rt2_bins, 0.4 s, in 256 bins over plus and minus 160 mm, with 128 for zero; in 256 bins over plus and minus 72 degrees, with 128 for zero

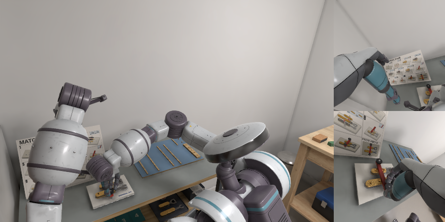R 625 267 74, 0 0 -100, 54 -84 0, 24, tips 23 34 154, 34 77 155, 9 80 154. L 659 397 449, 24 -8 -97, -97 -4 -24, 119, tips 22 14 152, 30 -130 154, 6 -130 154. Base. Camera -164 690 884, 65 -65 -40, -70 -71 3

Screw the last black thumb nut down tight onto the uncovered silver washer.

0 128 128 128 128 128 189 175 127 123 127 128 135 128 128 132 128 128 128 128 128 128 128 0 128 128 128 128 128 128 128 128 128 128 128 128
